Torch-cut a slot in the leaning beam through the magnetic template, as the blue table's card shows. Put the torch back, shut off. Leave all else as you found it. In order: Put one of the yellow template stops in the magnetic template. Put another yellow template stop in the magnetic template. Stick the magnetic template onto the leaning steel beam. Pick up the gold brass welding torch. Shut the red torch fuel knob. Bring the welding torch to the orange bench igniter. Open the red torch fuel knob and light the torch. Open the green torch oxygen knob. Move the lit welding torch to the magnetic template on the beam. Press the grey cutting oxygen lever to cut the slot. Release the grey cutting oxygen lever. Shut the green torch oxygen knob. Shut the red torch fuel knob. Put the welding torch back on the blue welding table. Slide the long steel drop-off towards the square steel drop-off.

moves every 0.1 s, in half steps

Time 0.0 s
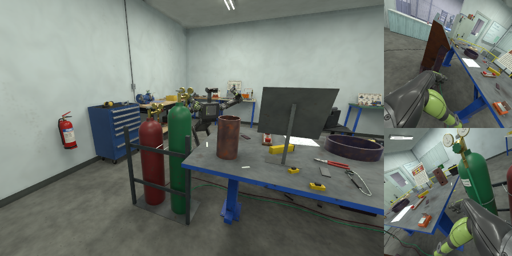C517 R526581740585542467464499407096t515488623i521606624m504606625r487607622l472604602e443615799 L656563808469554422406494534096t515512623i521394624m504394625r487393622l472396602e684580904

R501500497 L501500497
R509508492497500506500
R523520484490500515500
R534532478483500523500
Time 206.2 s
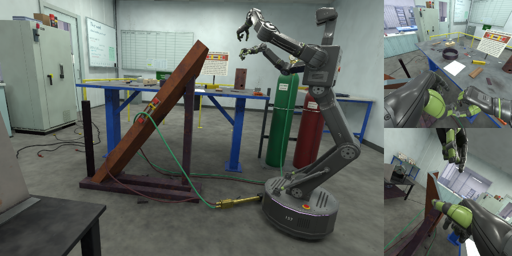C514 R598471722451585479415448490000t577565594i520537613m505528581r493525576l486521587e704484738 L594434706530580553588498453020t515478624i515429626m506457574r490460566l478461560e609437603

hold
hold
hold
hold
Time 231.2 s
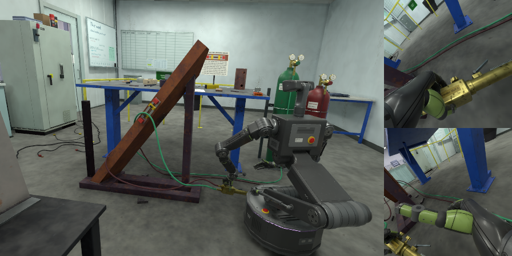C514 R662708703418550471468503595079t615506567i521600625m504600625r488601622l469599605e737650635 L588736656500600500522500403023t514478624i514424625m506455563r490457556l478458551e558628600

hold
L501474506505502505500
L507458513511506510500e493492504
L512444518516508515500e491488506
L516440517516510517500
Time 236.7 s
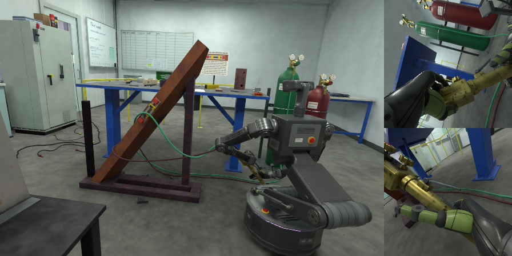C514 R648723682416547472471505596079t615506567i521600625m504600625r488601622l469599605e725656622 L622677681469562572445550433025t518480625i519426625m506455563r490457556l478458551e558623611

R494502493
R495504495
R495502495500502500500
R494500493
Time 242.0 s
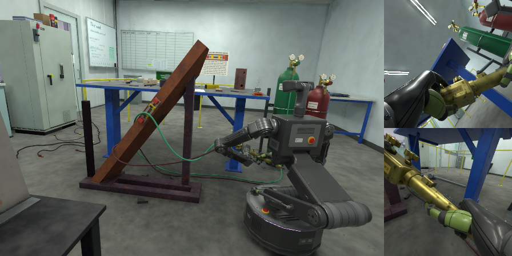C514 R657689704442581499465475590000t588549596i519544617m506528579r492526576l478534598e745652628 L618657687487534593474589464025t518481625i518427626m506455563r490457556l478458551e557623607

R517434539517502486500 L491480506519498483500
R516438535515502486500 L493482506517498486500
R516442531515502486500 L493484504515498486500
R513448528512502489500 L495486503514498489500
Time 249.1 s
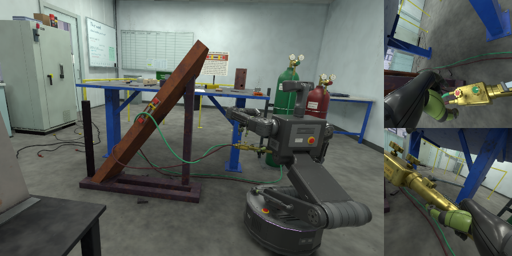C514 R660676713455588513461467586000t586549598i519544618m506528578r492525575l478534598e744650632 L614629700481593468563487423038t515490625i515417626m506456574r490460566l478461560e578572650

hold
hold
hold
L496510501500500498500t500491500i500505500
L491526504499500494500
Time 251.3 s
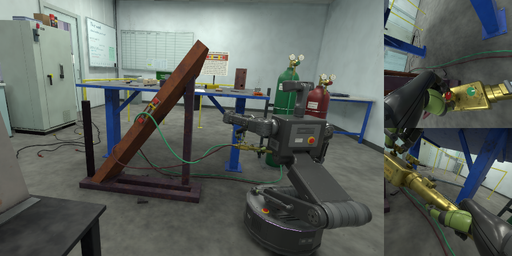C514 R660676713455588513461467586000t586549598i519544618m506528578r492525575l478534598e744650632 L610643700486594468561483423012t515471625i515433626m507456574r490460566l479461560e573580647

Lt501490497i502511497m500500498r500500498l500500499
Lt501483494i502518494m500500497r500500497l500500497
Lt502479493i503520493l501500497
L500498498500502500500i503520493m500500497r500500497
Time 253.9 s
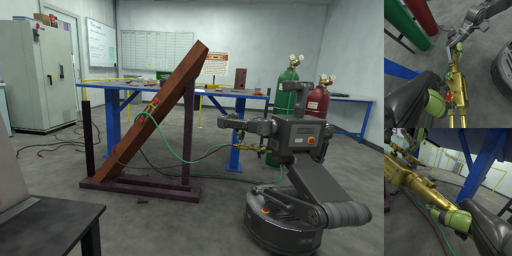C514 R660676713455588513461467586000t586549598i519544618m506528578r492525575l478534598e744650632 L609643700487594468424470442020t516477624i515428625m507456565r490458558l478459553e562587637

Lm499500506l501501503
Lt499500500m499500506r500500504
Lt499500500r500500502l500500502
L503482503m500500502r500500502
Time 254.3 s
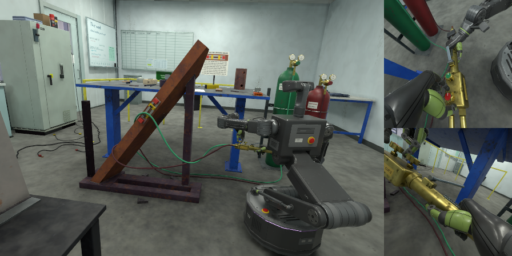C514 R660676713455588513461467586000t586549598i519544618m506528578r492525575l478534598e744650632 L610643700487594468424470442022t516479624i515427625m506456572r490459563l478460556e562587637

L507460511m500500501
L519452518500492498500m500500501r500500502l500500502
L530464524497478495500r500501501
L537480524494470491500r500501501l501500501
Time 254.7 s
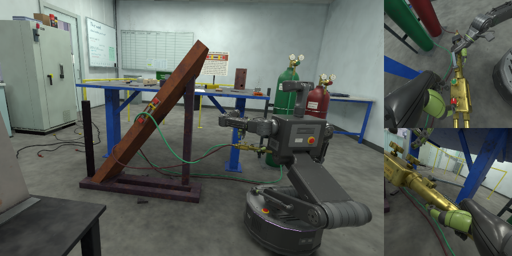C514 R660676713455588513461467586000t586549598i519544618m506528578r492525575l478534598e744650632 L613636704491594466428471437022t515479624i515427625m506456574r490459565l478460559e565584640

L540490523493466487500l501501501e518498514
L538498520493466487500
L537500518493466489500
L537502518493466489500
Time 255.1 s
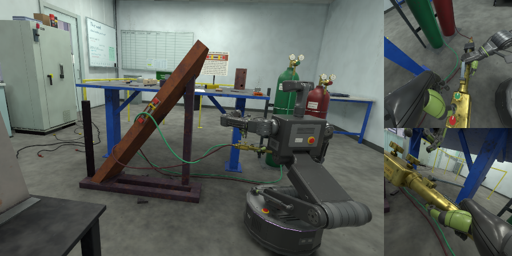C514 R660676713455588513461467586000t586549598i519544618m506528578r492525575l478534598e744650632 L622635709509592461444472422022t515479624i515427625m506456574r490460566l479461560e568585643

L537504518493464487500
L537504516493464487500
L537504516493466489500
L537502516493466489500
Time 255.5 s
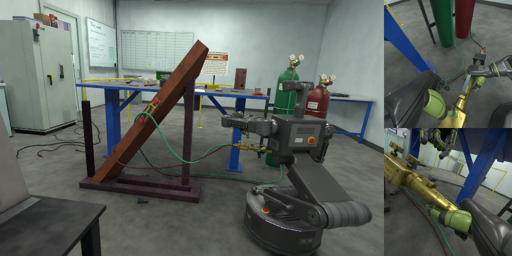C514 R660676713455588513461467586000t586549598i519544618m506528578r492525575l478534598e744650632 L631637713527588461463472411022t515479624i515427625m506456574r490460566l479461560e571587645

L537504516493466487500
L534504515493468489500
L529504512494472491500e510496508
L527502510496474491500e508496506
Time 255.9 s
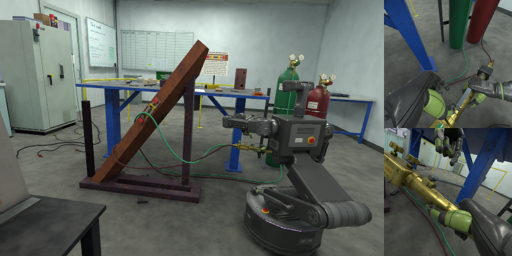C514 R660676713455588513461467586000t586549598i519544618m506528578r492525575l478534598e744650632 L638638717543583465483469406022t515479624i515427625m506456574r490460566l479461560e573588646

L523500509496478493500
L518500508497482495500
L515500505497486497500
L511498502499492496500
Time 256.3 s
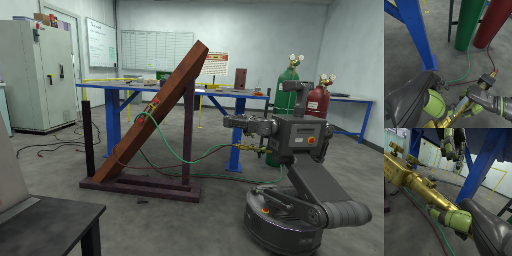C514 R660676713455588513461467586000t586549598i519544618m506528578r492525575l478534598e744650632 L643638719552580469495467406022t515479624i515427625m506456574r490460566l479461560e574588647

hold
hold
hold
R501484498
R501480498e507490504 L500490498e502494501
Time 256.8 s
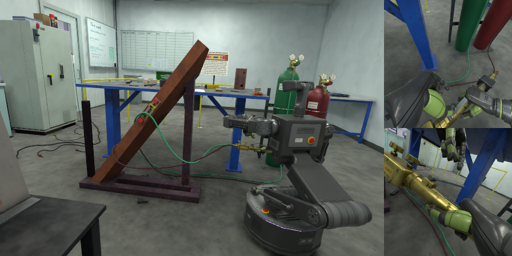C514 R660676713455588513461467586000t585549598i519544618m506528578r492525575l478534598e744650632 L644639720553579470495468406022t515479624i515427625m506456574r490460566l479461560e574588647

R502474500e507482504 L500484498e502486501
R502466500e507476504 L501476498e502480501
R501460498e507470503 L501472498e502476501
R503446497497498507500e509462504 L500464498e502468501
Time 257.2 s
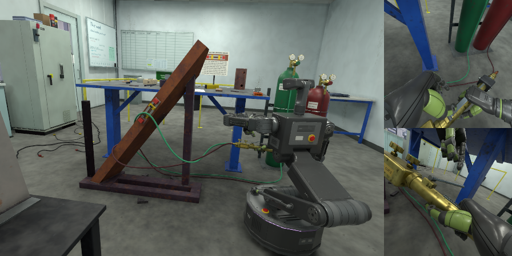C514 R660672713455588513461467586000t585549598i519544618m506528578r492525575l478534598e744646632 L644634720553579470495468406022t515479624i515427625m506456574r490460566l479461560e574584647

R503440497e509456504 L500458498e502462501
R501438498e508454506 L500454498e502458501
R501438498497498507500e508454506 L501450498e502456501
R501434498e508454506 L501446498e502456501
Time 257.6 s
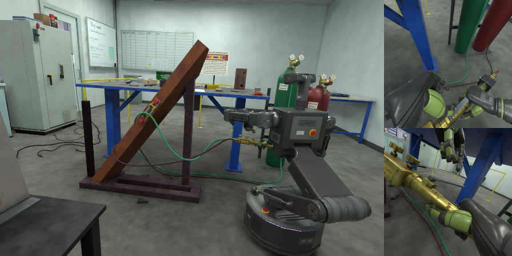C514 R661661712455588513461467586000t585549598i519544618m506528578r492525575l478534598e744637632 L644625720553579470495468406022t515479624i515427625m506456574r490460566l479461560e574575647

R502436500e508454506 L500448498e502456501
R501442498497498507500e508454506 L500454498e502460501
R501448498e507456504 L500458498e502462501
R501448498e505456505 L501456498e502462501
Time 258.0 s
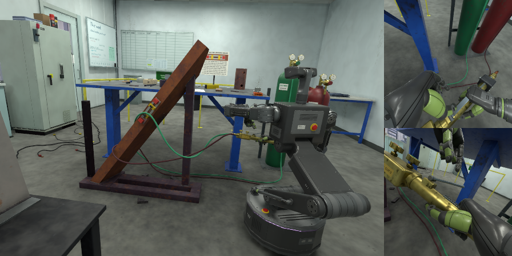C514 R661651713454588512461467586000t585549598i519544618m506528578r492525575l478534598e744628632 L644615720553579470495467406022t515479624i515427625m506456574r490460566l479461560e574565647

R501448498e505456505 L501456498e502460501
R501446498e505456505 L501458498e502460501
R501448498e505456505 L501458498e502462501
R501446498e505456505 L500456498e502462501
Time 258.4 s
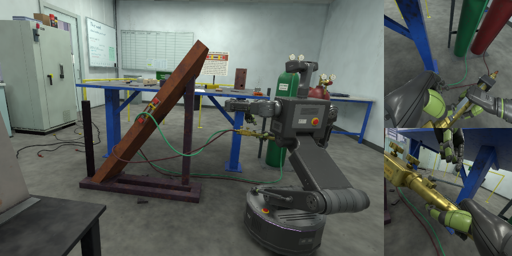C514 R661643713454588512461467586000t585549598i519544618m506528578r492525575l478534598e744619632 L644607720553579470495468406022t515479624i515427625m506456574r490460566l479461560e574557647

R501446498e507454504 L500456498e502460501
R501444498e508454506 L500454498e502458501
R501444498e508454506 L501454498e502460501
R501446498e505456505 L501458498e502462501
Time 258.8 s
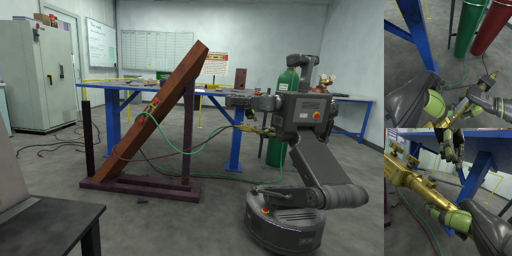C514 R661633713454588512461467586000t585549598i519544618m506528578r492525575l478534598e744610632 L644597720553579470495468406022t515479624i515427625m506456574r490460566l479461560e574548647

R501448498e505456505 L501460498e502462501
R503448497e507456504 L500458498e502462501
R503446497e507456504 L499456496e502462501
R501446498e505456505 L501458496e502462501
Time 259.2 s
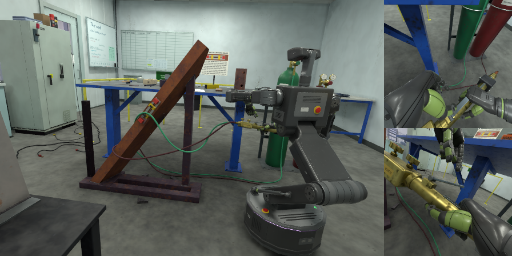C514 R661625713454588513461467586000t585549598i519544618m506528578r492525575l478534598e744602632 L643588720553579470495468406022t515479624i515427625m506456574r490460566l479461560e574539647

R501448496497498507500e505454505 L501458498e502460501
R501444496e506454507 L501454498e502458501
R501444498e506454507 L501454498e502460501
R501442498e506454507 L499454496e502460501
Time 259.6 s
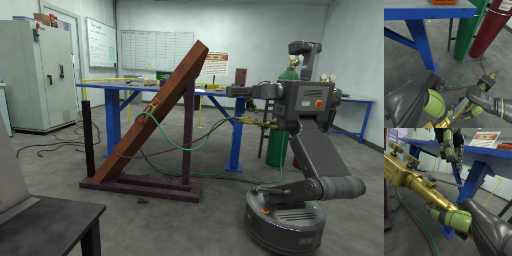C514 R661616713454588512461467586000t585549599i519544618m506528578r492525575l478534598e744593632 L644579720553579470495468406022t515479624i515427625m506456574r490460566l479461560e574530647

R501446498e506454507 L499456496e502460501
R501448498e506454507 L501458498e502460501
R501446498e506454507 L501456498e502460501
R503444497e506454507 L501454498e502460501
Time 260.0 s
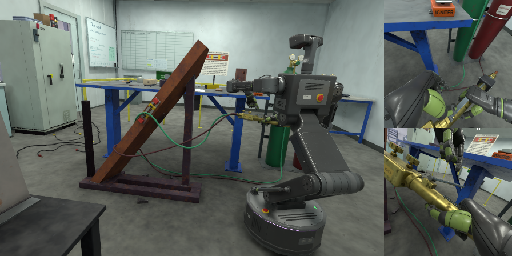C514 R661608713454588512461467586000t585549599i519544618m506528578r492525575l478534598e744584632 L644572720553579470495468406022t515479624i515427625m506456574r490460566l479461560e574521647

R501442498e506454507 L501454496e502460501
R501444496e506454507 L501454496e502460501
R501444496e506454507 L500456498e502460501
R503446495e505454505 L500458498e502462501
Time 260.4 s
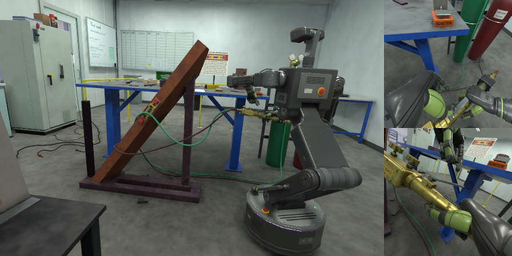C514 R660599713454588512461467586000t585549599i519544618m506528578r492525575l478534598e744575632 L644562720553579470495468406022t515479624i515427625m506456574r490460566l479461560e574512647

R503446497e505454505 L501456498e502460501
R501444498e506454507 L501454496e502460501
R501446496e506454507 L501456496e502460501
R501446496e506454507 L501456496e502460501
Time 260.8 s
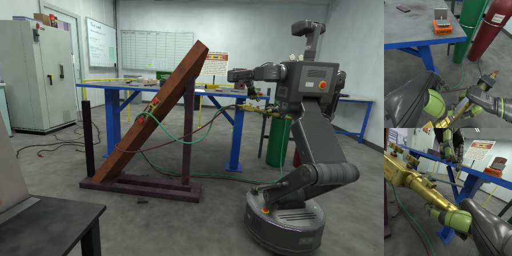C514 R661589713454588512461467586000t585549599i519544618m506528578r492525575l478534598e744565632 L644552720553579470495468406022t515479624i515427625m506456574r490460566l479461560e574503647

R501446496e506454507 L501456496e505460503
R501444498e506454507 L501454498e505460503
R501446498e506454507 L500458498e505462503
R503452497e505454505 L501462496e504464501
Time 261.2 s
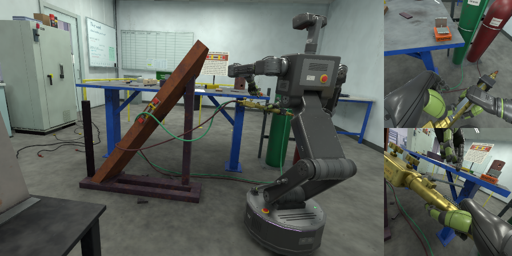C514 R661580713454588512461467586000t585549599i519544618m506528578r492525575l478534598e744556632 L644543720553579470495468406022t515479624i515427625m506456574r490460566l479461560e574494647

R503458495e505458505 L501470496e504468501
R501466496e505468505 L501478496e505478503
R501472496e503482505 L501484496
Re504490507
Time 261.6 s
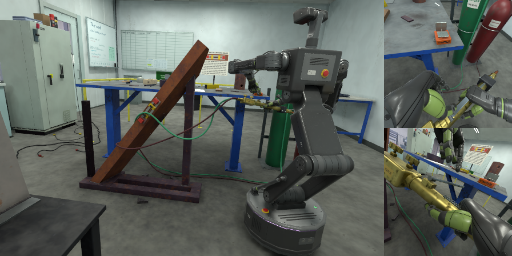C514 R661575713454588512461467586000t585548599i519544618m506528578r492525575l478534598e744550631 L644539720553579470495468406022t515479624i515427625m506456574r490460566l479461560e574488647

Re504494507
Re504496509
Re506496509
Re506494509
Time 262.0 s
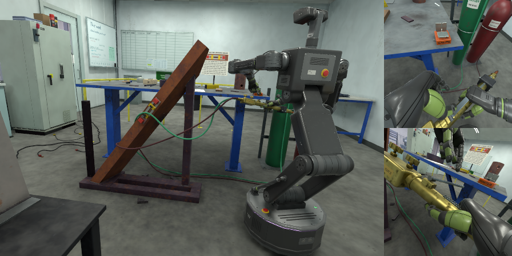C514 R661575713454588512461467586000t585548599i519544618m506528578r492525575l478534598e744550631 L644539720553579470495468406022t515479624i515427625m506456574r490460566l479461560e574488647

Re504494509
Re504494509
Re506496509
R501480498e509488510 L501490496e505496503
R501466498e508474508 L501474496e505480503
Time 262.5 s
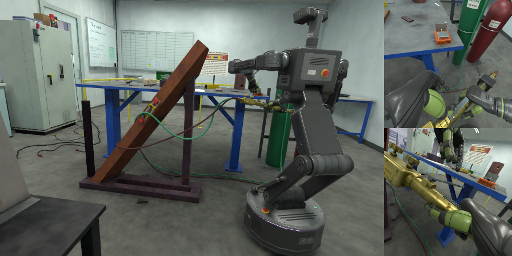C514 R661575713454588512461468586000t585548599i519544618m506528578r492525575l478534598e744550632 L644538720553579470495467406022t515479624i515427625m506456574r490460566l479461560e574488647

R501448498e506458509 L501458498e505464503
R501440496e506452507 L501454498e505460503
R503444495e506452507 L501458496e505462503
R503456495e506462507 L501468496e505470503
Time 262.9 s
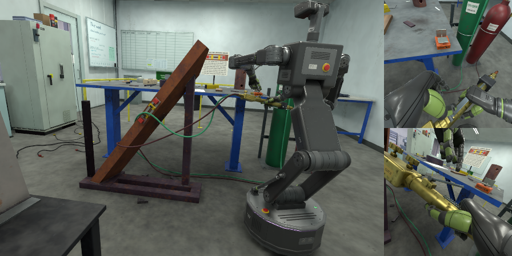C514 R661567713454588512461467586000t585548599i519544618m506528578r492525575l478534598e744541632 L644531720553579470495468405022t515479624i515427625m506456574r490460566l479461560e574479647

R501472496e504480507 L501484496
Re504494507 L501494496
Re504498507
Re504496509
